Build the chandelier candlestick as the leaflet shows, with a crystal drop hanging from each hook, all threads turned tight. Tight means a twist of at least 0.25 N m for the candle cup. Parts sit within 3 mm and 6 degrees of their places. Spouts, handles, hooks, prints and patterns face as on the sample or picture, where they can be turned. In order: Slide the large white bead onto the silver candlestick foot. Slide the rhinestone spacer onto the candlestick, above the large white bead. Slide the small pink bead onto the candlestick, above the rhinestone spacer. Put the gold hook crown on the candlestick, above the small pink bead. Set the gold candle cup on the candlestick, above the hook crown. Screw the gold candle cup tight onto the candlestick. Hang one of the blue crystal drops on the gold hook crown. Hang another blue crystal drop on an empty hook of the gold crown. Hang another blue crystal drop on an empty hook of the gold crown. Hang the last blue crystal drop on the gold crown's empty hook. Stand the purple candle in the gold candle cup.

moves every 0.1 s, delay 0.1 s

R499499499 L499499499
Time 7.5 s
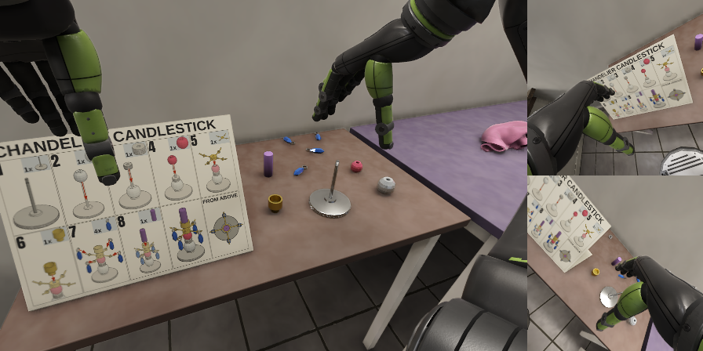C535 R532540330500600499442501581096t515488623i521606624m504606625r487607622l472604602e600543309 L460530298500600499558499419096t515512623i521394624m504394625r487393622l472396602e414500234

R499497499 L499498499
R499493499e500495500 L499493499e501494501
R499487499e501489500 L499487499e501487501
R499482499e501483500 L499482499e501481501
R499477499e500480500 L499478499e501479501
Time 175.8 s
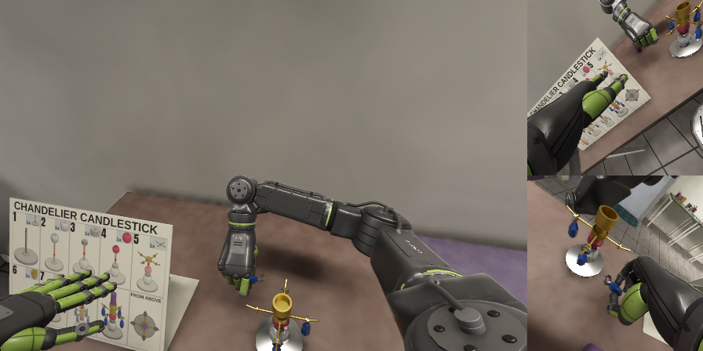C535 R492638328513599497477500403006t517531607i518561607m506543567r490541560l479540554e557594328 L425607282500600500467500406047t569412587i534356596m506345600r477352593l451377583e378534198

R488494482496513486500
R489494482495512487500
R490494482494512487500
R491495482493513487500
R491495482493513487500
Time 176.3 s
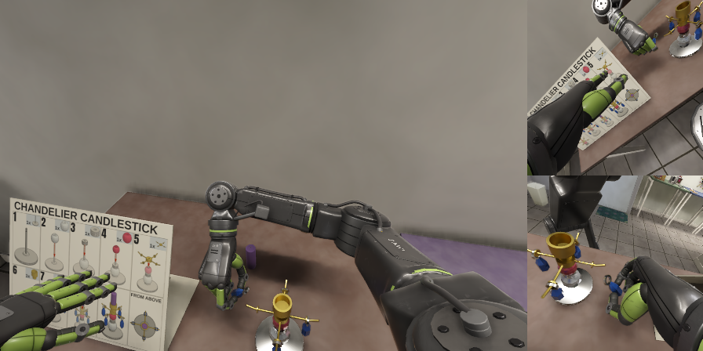C535 R487635318535592482456500410006t517531607i518561607m506543567r490541560l479540554e548595329 L425607282500600500467500406047t569412587i534356596m506345600r477352593l451377583e378534198

R491495482493512488500
R494496486494509491500
R498498493
R500499498499501499500
hold
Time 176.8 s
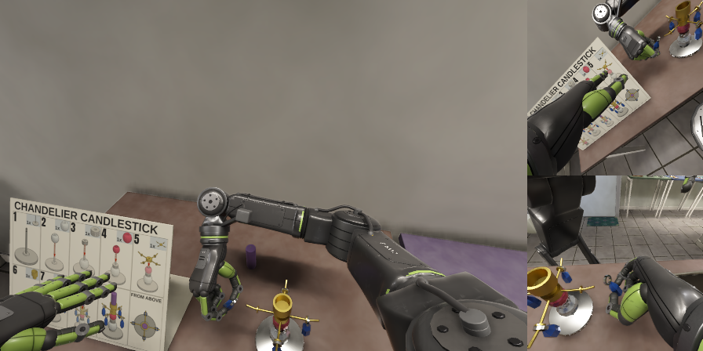C535 R484633312545583468442500418006t517531607i518561607m506543567r490541560l479540554e544597328 L425607282500600500467500406047t569412587i534356596m506345600r477352593l451377583e378534198

hold
hold
R506502500
R511504500
R511504500
R509504499
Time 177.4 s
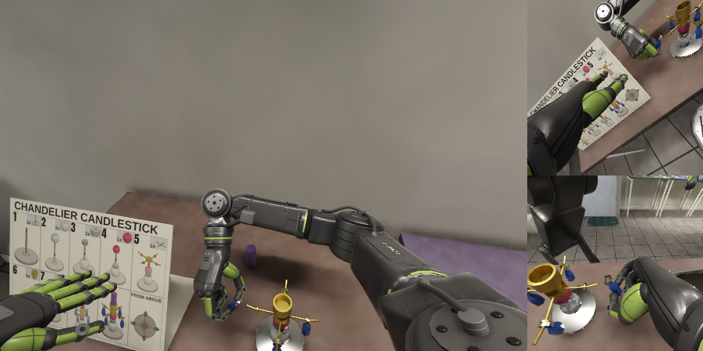C535 R486635312546583468442500418006t517531607i518561607m506543567r490541560l479540554e546597328 L425607282500600500467500406047t569412587i534356596m506345600r477352593l451377583e378534198

R509503498
R509503498
R510503498
R511503497
R509503497
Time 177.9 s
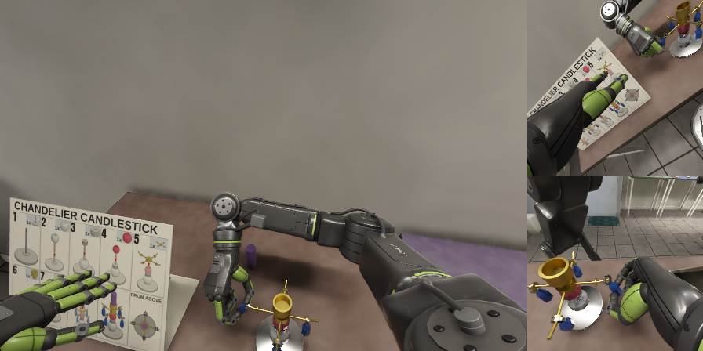C535 R491637311546583468442500418006t517531607i518561607m506543567r490541560l479540554e551598327 L425607282500600500467500406047t569412587i534356596m506345600r477352593l451377583e378534198

R506504499m500500501
R503503499i500499500
Rt500499500i500501500m500500499
Rt500496501i500503500m500500499
Rt500494501i500505499
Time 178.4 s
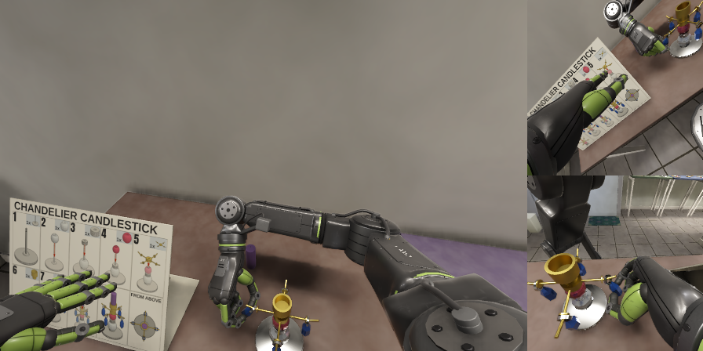C535 R493638311545583468442500418007t517531607i518562608m506543567r490541560l479540554e553598327 L425607282500600500467500406047t569412587i534356596m506345600r477352593l451377583e378534198

R501499499t499492500i499508500m500500504r500500502l500500502
Rt500496499i499506500m500500505r500501503l500499504
Rm500500506r500500504
hold
Rr500500502l500500502
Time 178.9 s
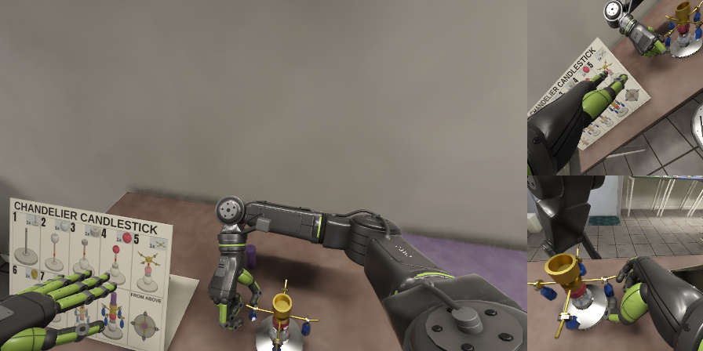C535 R493638311545583468442500418018t517524606i517570607m506543572r490541563l478539558e553598327 L425607282500600500467500406047t569412587i534356596m506345600r477352593l451377583e378534198

Rm500500501r500500502
Rm500500501
Rr500499501
hold
hold
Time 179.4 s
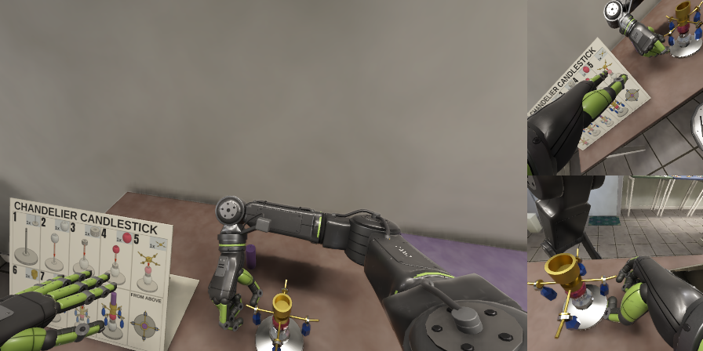C535 R493638311545583468442500418018t517524606i517570607m506543574r490540566l478539559e553598327 L425607282500600500467500406047t569412587i534356596m506345600r477352593l451377583e378534198

hold
hold
hold
hold
hold
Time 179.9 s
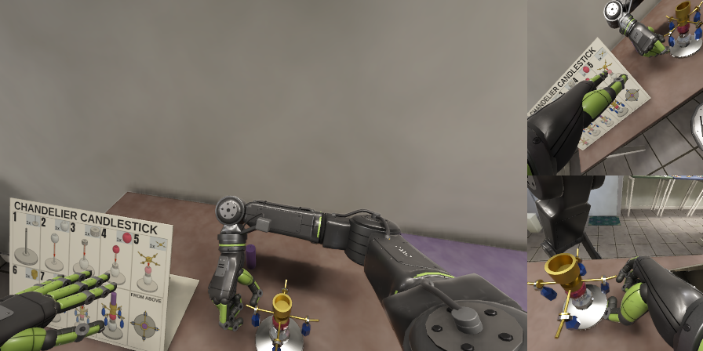C535 R493638311545583468442500418018t517524606i517570607m506543574r490540566l478539559e553598327 L425607282500600500467500406047t569412587i534356596m506345600r477352593l451377583e378534198

hold
hold
hold
hold
hold
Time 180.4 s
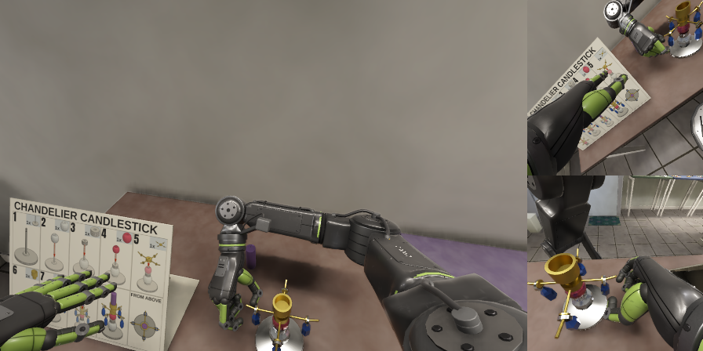C535 R493638311545583468442500418018t517524606i517570607m506543574r490540566l478539559e553598327 L425607282500600500467500406047t569412587i534356596m506345600r477352593l451377583e378534198

hold
hold
hold
R489492502
R478484504
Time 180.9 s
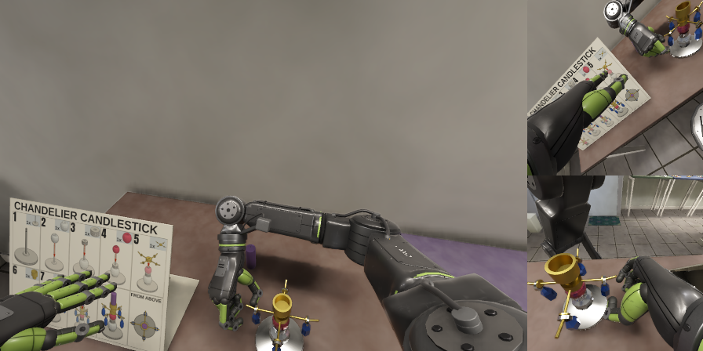C535 R493638311546583468442500418018t517524606i517570607m506543574r490540566l478539559e553598327 L425607282500600500467500406047t569412587i534356596m506345600r477352593l451377583e377534198

R474481505
R477483504
R487489502
R496495500
hold
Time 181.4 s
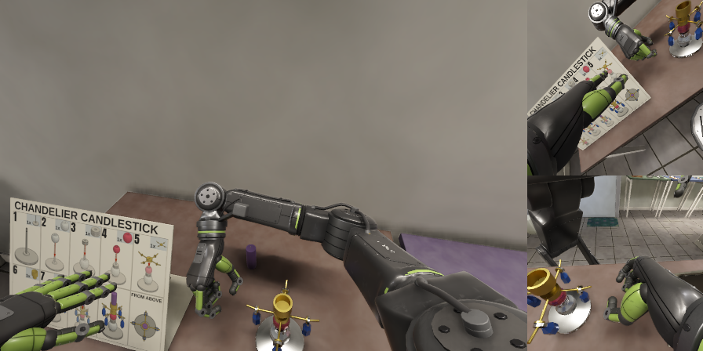C535 R482631313546583468442500418018t517524606i517570607m506543574r490540566l478539559e542596329 L425607282500600500467500406047t569412587i534356596m506345600r477352593l451377583e378534198

hold
hold
hold
Rt500500501i500501502m500500501
Rt500495509i500508511m499501512
Rt502482517i501522518m498515535
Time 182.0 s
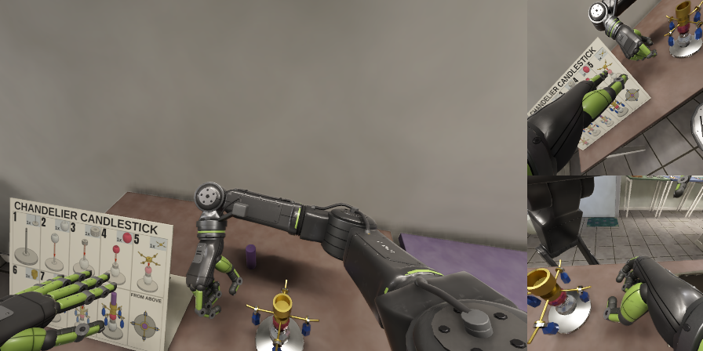C535 R482631313545583468442500418018t517524607i517570609m506543575r490540566l478539559e542596329 L425607282500600500467500406047t569412587i534356596m506345600r477352593l451377583e378534198

Rt499471516i504530514m499537547
Rt500470508i506526506m501558538
Rt498480501i506513500m502544519
Rt498491498i504505499m502528502
Rt498497499m501512499
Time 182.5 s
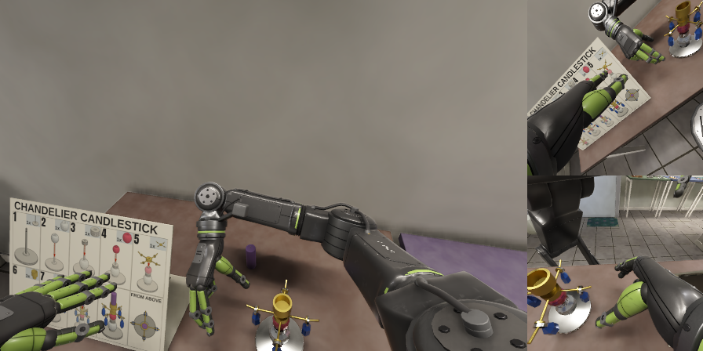C535 R482631313545583468442500418096t517489624i523605625m506597627r490540566l478539559e542596329 L425607282500600500467500406047t569412587i534356596m506345600r477352593l451377583e378534198

hold
R502498505502503502500t499513502i500488501m500489500
R506496516505507505500t500511501m500489500e516492504
R509494525507510508500t500514500i500488500m500489499
R510493529507511510500t500510500i500491500m500489500
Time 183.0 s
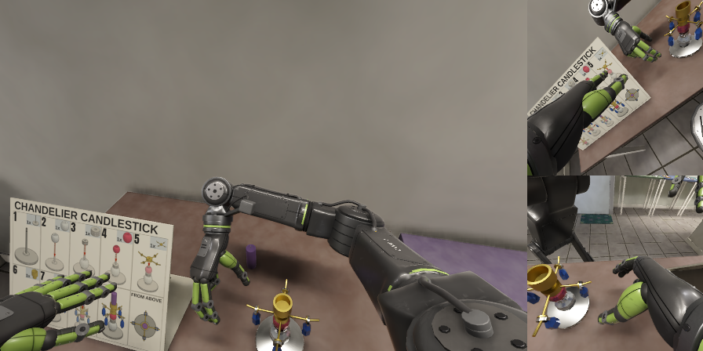C535 R484630318539586469437501422081t515499625i524594626m507595626r490540566l478539559e546595329 L425607282500600500467500406047t569412587i534356596m506345600r477352593l451377583e378534198

R510493529508511510500t500512500i500489500m500488500
R509494529509512509500t500513500i500489500m500488500
R509494529509512508500t500511500i500490500m500488500
R509494528509512508500t500509500i500495500m500495500
R509494528510511507500t500502500i500495500m500495500
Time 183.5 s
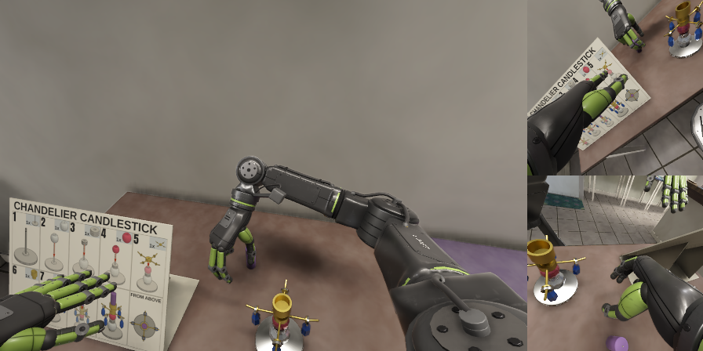C535 R487627334518596477422500438048t515516624i524579626m507578625r490540566l478539559e559590329 L425607282500600500467500406047t569412587i534356596m506345600r477352593l451377583e377534198

R509494528511511507500t500502500i500496500
R508496527511511507500m500497499
R508499527511512506500t500509499i499494499m500494499r500501498l501500498
R507504524509511505500t500503500i500498500m500498500r499500500l501500500
R506511520508508504500t500499500i500501500m500501501r500500501
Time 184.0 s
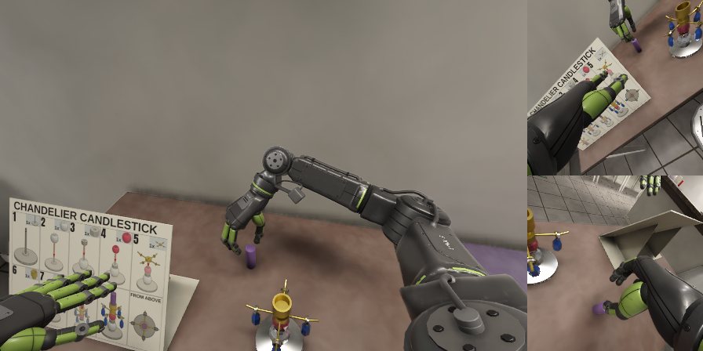C535 R491626350503600494410500456036t515522624i523572625m507572625r490540565l479539559e570587327 L425607282500600500467500406047t569412587i534356596m506345600r477352593l451377583e377534198

R504513513506505502500t500496500
Rm500502500
hold
hold
hold
hold
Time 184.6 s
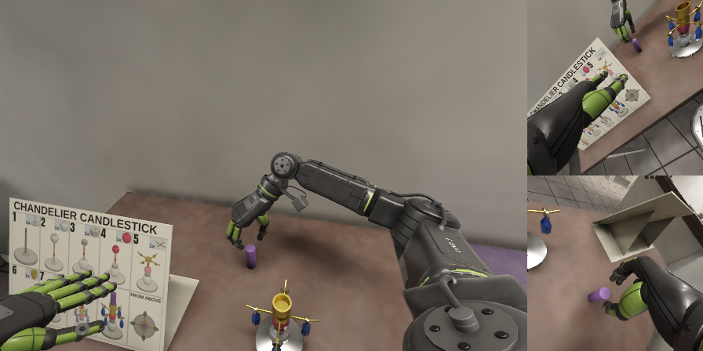C535 R492630355500600500408500462041t515519624i524574626m507575625r490540566l479539559e574588325 L425607282500600500467500406047t569412587i534356596m506345600r477352593l451377583e377534198

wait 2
R500503498
R501509498
R501513498
R501514498
R501514498e501501499
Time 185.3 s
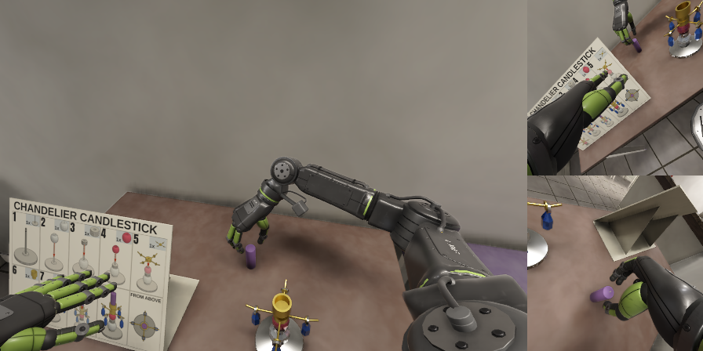C535 R492635355500600500408500462041t515519624i524574626m507575625r490540566l479539559e574589325 L425607282500600500467500406047t569412587i534356596m506345600r477352593l451377583e377534198

R501513499e500502499
R500510499
R500507498
R500503499
hold
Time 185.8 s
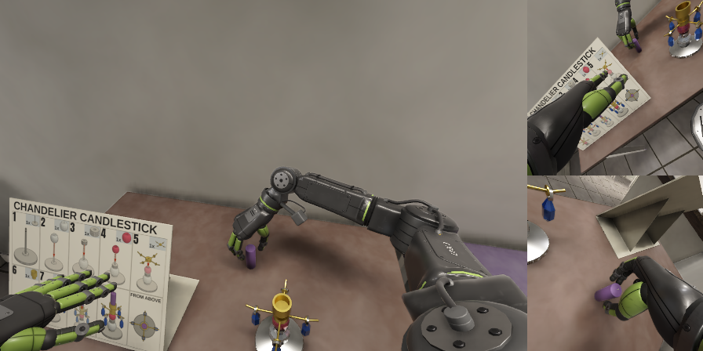C535 R493641354500600500408500462041t515519624i524574626m507575625r490540566l479539559e574590324 L425607282500600500467500406047t569412587i534356596m506345600r477352593l451377583e377534198

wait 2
Rt500505500i500494500m500495500
hold
Ri500494500m500495500
Rt500504500i500494500m500495500
Ri500494500m500495500
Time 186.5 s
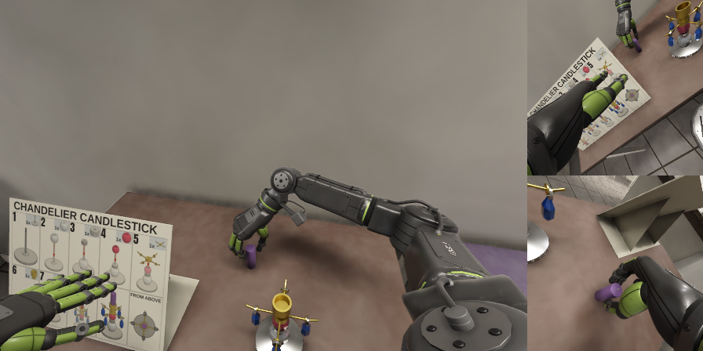C535 R492641354500600500408500462031t515523624i524569626m507570625r490540566l479539559e574590324 L425607282500600500467500406047t569412587i534356596m506345600r477352593l451377583e377534198

Rt500503500i500494500m500495500
Rt500503500i500494500m500495500
Rt500504500i500498500m500495500
Rt500499500m500495500
Rt500506499i499495499m500498499r500500499
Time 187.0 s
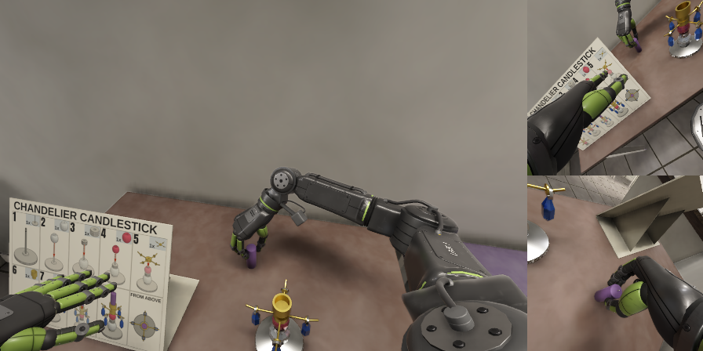C535 R492641354500600500408500462022t515526624i524562626m507563626r490540566l479539559e574590324 L425607282500600500467500406047t569412587i534356596m506345600r477352593l451377583e377534198

Rt501517495i498490496m499493496r500500497l500500498
Rt502522494i498489496m499492496
R501494499r500500497l500500497
R500484499t502521494i499489497m500491497r500500497
R501472495500499501500t502522493m500491496l501501498
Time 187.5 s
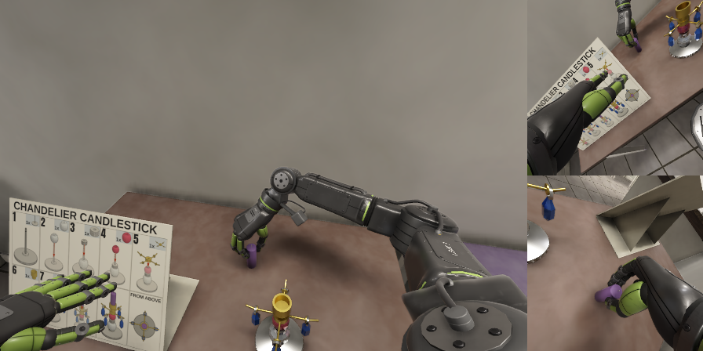C535 R493640354501600500408500462019t515527624i523561625m506562625r490540563l479539557e574590324 L425607282500600500467500406047t569412587i534356596m506345600r477352593l451377583e377534198

R503463488500498501500i498488496m500490496r500500497l501501498
R505459480500496500500t503524492i497487495m499489495r500500497l501501498
R507460472500494500500t503527490i497485494m499487494l500500498
R509463466500492500500t503528490r499501497l500500498
R510466461500491500500l500500498
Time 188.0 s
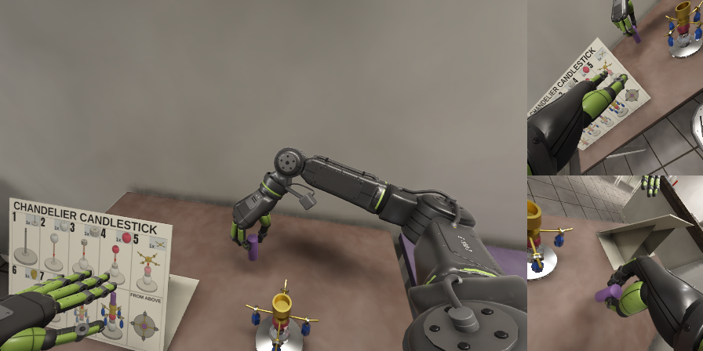C535 R494625349500600500409500458019t515528624i524560626m506562625r491540560l479541554e579584324 L425607282500600500467500406047t569412587i534356596m506345600r477352593l451377583e377534198

R510468460499490500500
R510469460499490500500t504528490r500501499l500501498
R510469460499490500500
R510470460499491500500e509485498
R510472463499492500500r500501499
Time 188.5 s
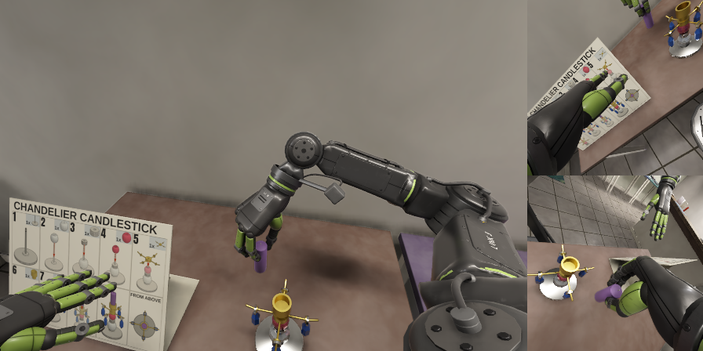C535 R500606326500600501419500441018t515528624i524560626m506562625r490541557l478541551e586577322 L425607282500600500467500406047t569412587i534356596m506345600r477352593l451377583e377534198

R508477469500493500500
R505484479500495500500
R502492490
R500497498499499500500
hold
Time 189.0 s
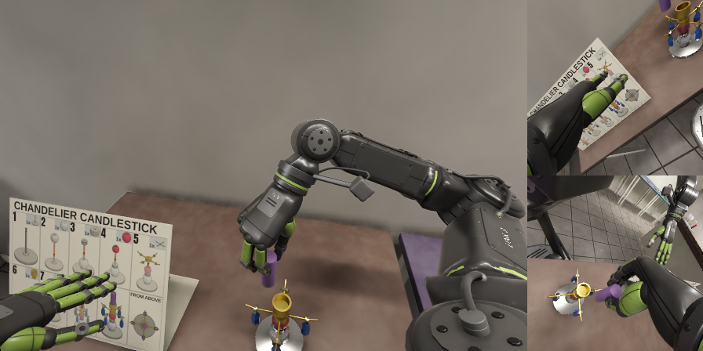C535 R503596313500600501426500433018t515528624i524560626m506562625r490542556l478542551e588572322 L425607282500600500467500406047t569412587i534356596m506345600r477352593l451377583e377534199

R500499499
hold
R501499497
R506501492
R510503487
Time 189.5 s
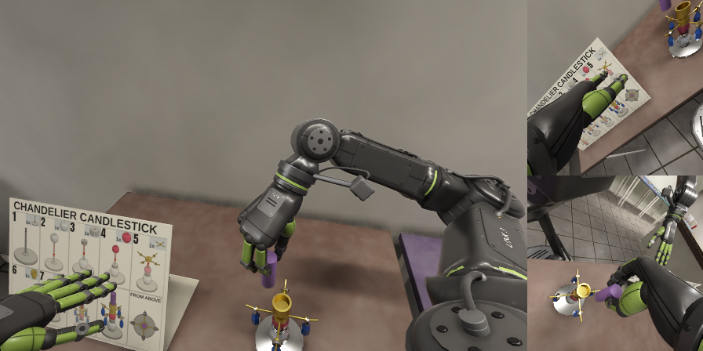C535 R504596313500600500426500433018t515528624i524560626m506562625r490542556l478542551e588572322 L425607282500600500467500406047t569412587i534356596m506345600r477352593l451377583e377534199

R513504484
R513503484
R510502488
R506503492
R503504496
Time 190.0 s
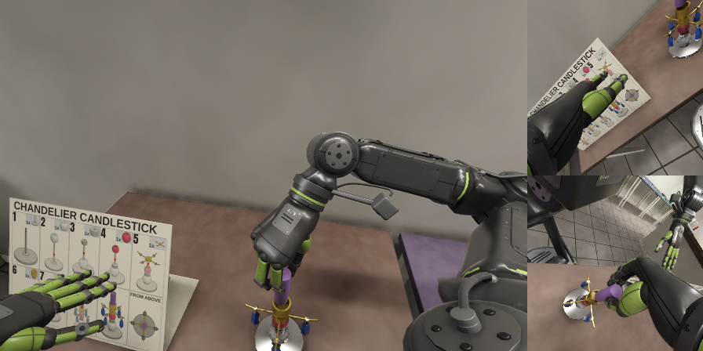C535 R509598306500600500426500433018t515528624i524560626m506562625r490542556l478542551e596566316 L425607282500600500467500406047t569412587i534356596m506345600r477352593l451377583e377534199

R501504498
R500505499
R500506499
hold
hold
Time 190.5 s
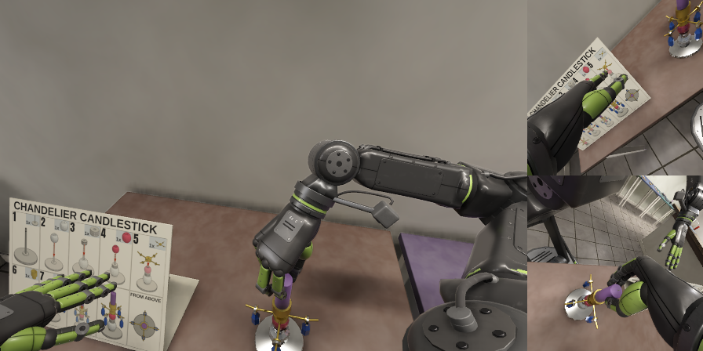C535 R510601306500600500426500432018t515528624i524560626m506562625r490542556l478542551e598566315 L425607282500600500467500406047t569412587i534356596m506345600r477352593l451377583e377534199

R500500499
hold
R500501499t505533487i496482493m499485493r499501500
R501504499t507542479i495477490m499480490
R501507499t507543478i495477489m499480489
R500509499t507544478i494475489m500478489
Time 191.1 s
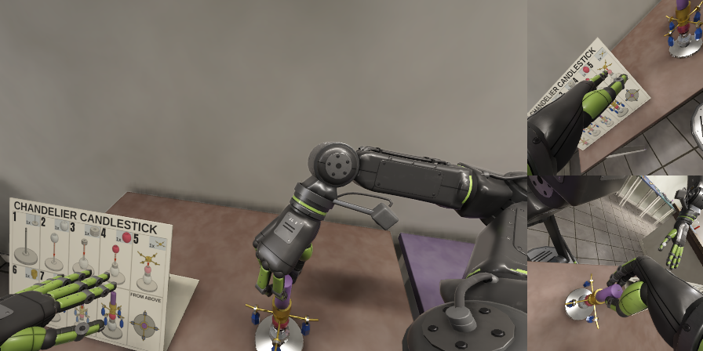C535 R510602306500600500426500433015t515529624i527557625m504562625r490543556l478542551e598566314 L425607282500600500467500406047t569412587i534356596m506345600r477352593l451377583e377534199

R500510498i491480490m502475487
R500510498t505535481i492483492m505469483
R500512499t505535481i493483492m504471486
Rt505536480i496484493m500469485
Ri497483491m499486493
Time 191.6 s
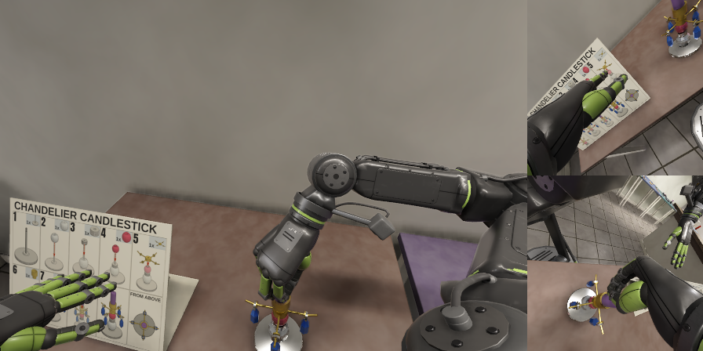C535 R510607306500600500426500432000t517546619i523551624m505546618r489543556l478542551e598566314 L425607283500600500467500406047t569412587i534356596m506345600r477352593l451377583e377534199

Rt504522486i494482491m500494498
Rt503524485i494480490m499492497
R501499499i493480490m499494498
Rt498491506i499500501m501513508r501497510l501497509
Rt498492506
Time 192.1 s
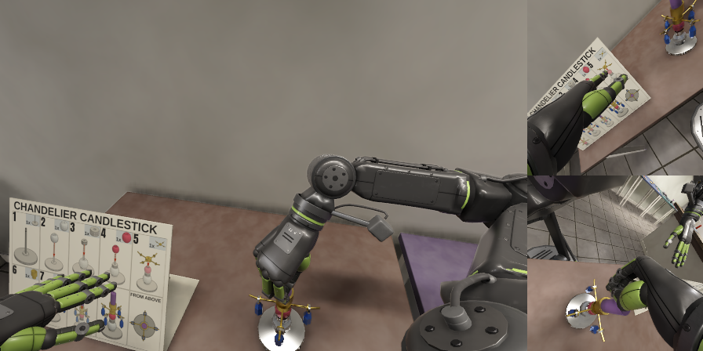C535 R510607306500600500426500432000t517550618i524551624m505542617r489543556l478542551e598566314 L425607282500600500467500406047t569412587i534356596m506345600r477352593l451377583e377534199

R500501499
R500504499t499498501i498495498m500504503
R500504499t501514493i496486495m500495499r500501498l500501499
Rt504528482i494478490m499488494r500500497l500500497
Rt505531479i493476488m499487492l501500497
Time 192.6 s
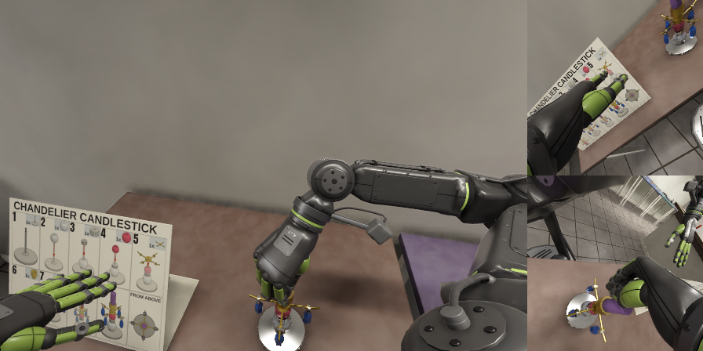C535 R510609306500600500426500432000t517549621i524553626m506546621r490540565l479539559e598566314 L425607282500600500467500406047t569412587i534356596m506345600r477352593l451377583e377534199

Rt503524485i495481491m499492495r500500497l501501497
Rt503524484i495480490m499494496r500500497l501501497
Rt505527482i494478489m499493496
Rt505529480i494476487m499493495r500500497l500500498
Rm499493496l500500498
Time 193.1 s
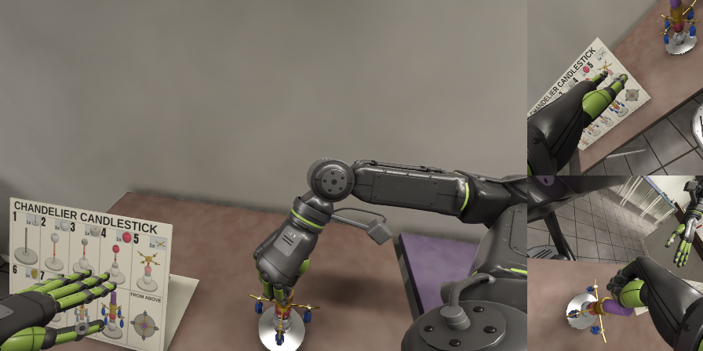C535 R510609306500600500426500432000t516551620i523553626m505541618r491540561l480540554e599566314 L425607283500600500467500406047t569412587i534356596m506345600r477352593l451377583e377534199

Ri494477488r499500497l500500498
Ri493479489r499501498l500501498
Rt505525483i494481490m499494497r500501497l500501498
Rt502518488i495485493m500498499l500501498
Rt501510493i497489496m499501502r500501497l500501498
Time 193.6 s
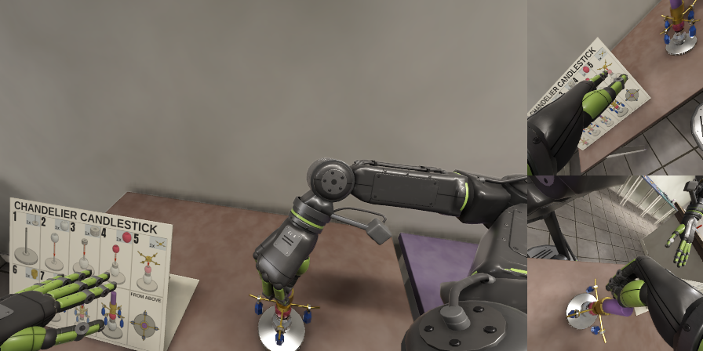C535 R510609306500600500426500432000t516552620i524551625m505541618r490541557l479541551e598566314 L425607283500600500467500406047t569412587i534356596m506345600r477352593l451377583e377534199

Rt499502497i498494498m499505504l500501498
Rt498490504i499503502m500508506r499501498
Rt498487505i500504502m500509506r499502500l499501500
Rt499495502i499497499m500505503r500501502l500500502
R499495497t501510495i496488494m500499499r500500504l501499503
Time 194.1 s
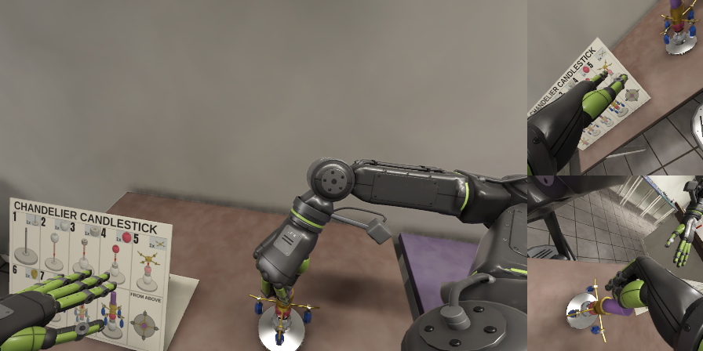C535 R510609306500600500426500432000t516554617i525551626m505543620r490542554l478542549e598566314 L425607283500600500467500406047t569412587i534356596m506345600r477352593l451377583e377534199

R497488492t502517490i494484492m499495496r500500502
R497478491t502514492i495488494m500496497l501500500
R498470494t501511494i496491496m500498499r500501499
R501468500t501508496i497493496m500502501l500501500
R503472509t499490504i498506501m501513505r500498502l500500503
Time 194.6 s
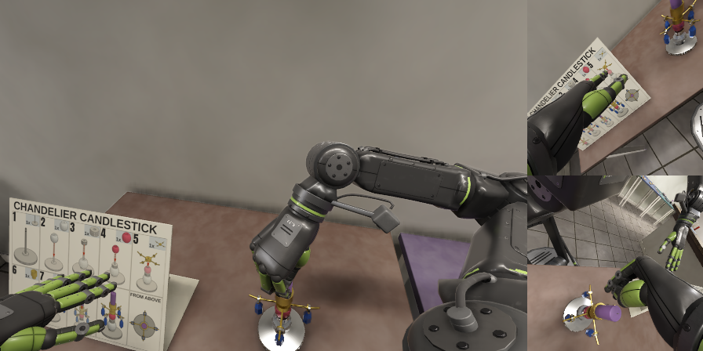C535 R509599304500600500426500432000t517556617i526546624m505541618r490543557l479542551e597566315 L425607282500600500467500406047t569412587i534356596m506345600r477352593l451377583e377534199

R505480516t498469507i498523502m502529507r500498507l501498507
R507491520t498461507i500527502m502532507r500499505l501498504
R507498517t498462507i501524502m501531508r500500503l500499503
Rt497467505i500517501m500524507r500500502l500500502
Rt500490501i498506500m500508501
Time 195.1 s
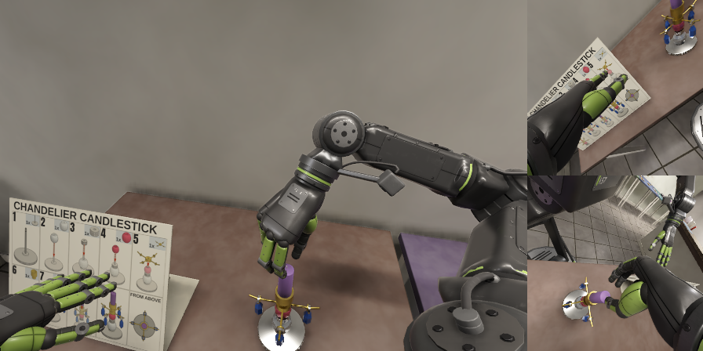C535 R511592312500600500426500433034t515523624i525573626m507572625r490541562l479540557e596566316 L425607282500600500467500406047t569412587i534356596m506345600r477352593l451377583e377534198

R500499498m500503500r500500502
Ri499501500r500500502l500499501
hold
R499505500
R499514502
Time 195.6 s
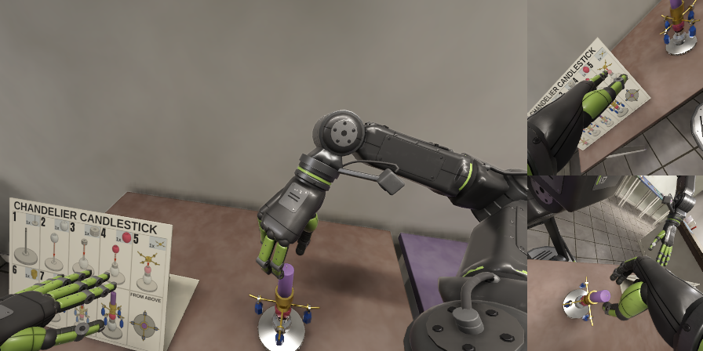C535 R511593312500600500426500432044t515517625i524576626m506576625r490541565l478539559e596566316 L425607282500600500467500406047t569412587i534356596m506345600r477352593l451377583e377534199

R499521502
R499522501
R500519499
R500515499
R500509499
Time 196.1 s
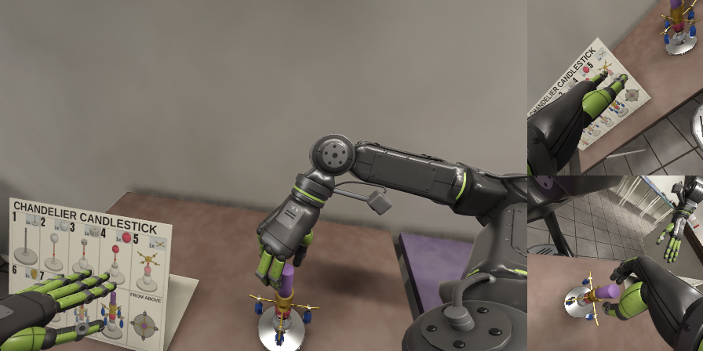C535 R511603313500600500426500432044t515517625i524576626m506576625r490541565l478539559e597566315 L425607282500600500467500406047t569412587i534356596m506345600r477352593l451377583e377534199

hold
hold
hold
R500499497
Rt500506500i500494500m500495500
R500499497
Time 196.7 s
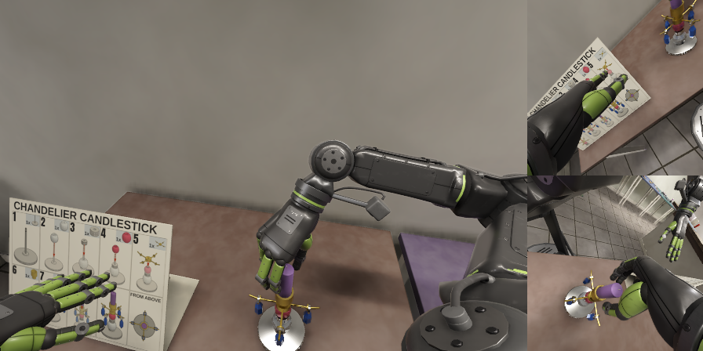C535 R511605313500600500426500432044t515517625i524576626m506576625r490541565l478539559e598566314 L425607282500600500467500406047t569412587i534356596m506345600r477352593l451377583e377534199

Rt500506500i500494500m500495500
Rt500505500i500494500m500495500
Rt500505500i500494500m500495500
Rt500505500i500494500m500495500
Rt500505500i500494500m500495500
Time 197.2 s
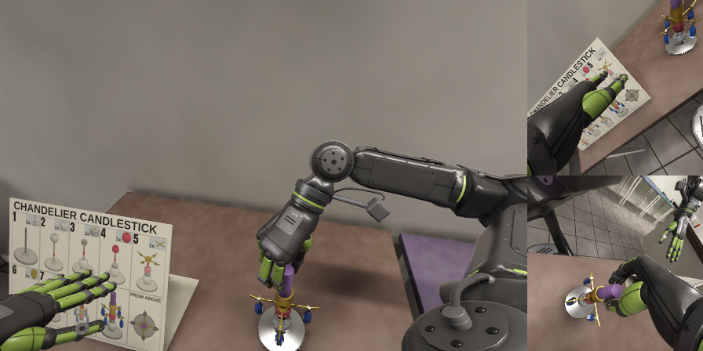C535 R511605313500600500426500432026t515526625i524566626m506568625r490541565l478539559e598566314 L425607282500600500467500406047t569412587i534356596m506345600r477352593l451377583e377534199

Rt499500500i500494500m500495500
Ri500499500m500495500
Rt500504499i500497499m500499499
Rt501516496i499493498m500496498r500500499l501500499
Rt502525492i498488496m499492496r500500497l501500497
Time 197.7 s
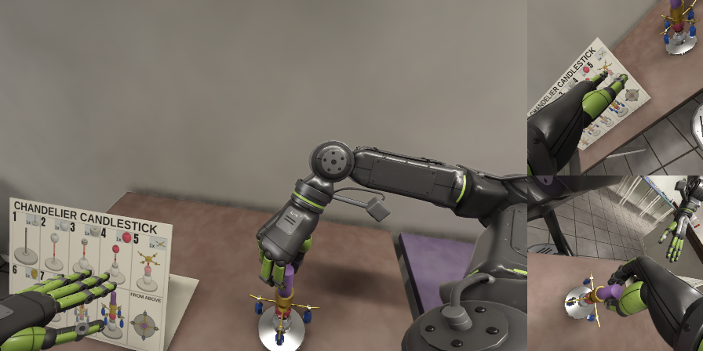C535 R511605313500600500426500432022t515526625i524563626m506563626r490541565l478539559e598566314 L425607282500600500467500406047t569412587i534356596m506345600r477352593l451377583e377534199

Rt502523493
R500499498i498487496m499490496r500500497
R500499497r500500497l501501498
R500500496m500491496l501501498
R500501495r500500497l500501498
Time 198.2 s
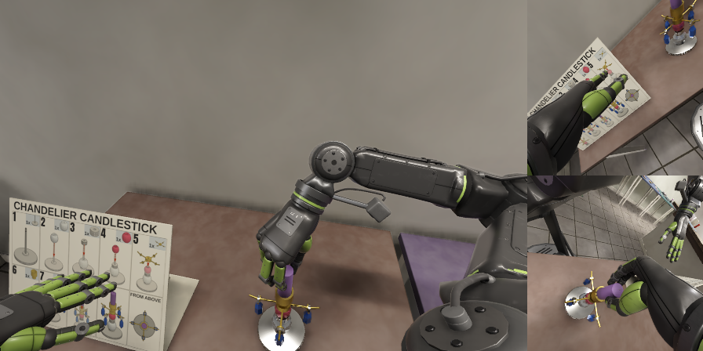C535 R511605312500600500426500432019t515529624i524562626m505563625r490541561l479539555e598566314 L425607282500600500467500406047t569412587i534356596m506345600r477352593l451377583e377534199

R500503496t503522492m500491496l500500498
R500505497t503525491i497486495m500490496r500501497l500500498
Rt504528490i497484494m500488495l500501498
Rt504529490
Rr499501498l500501499
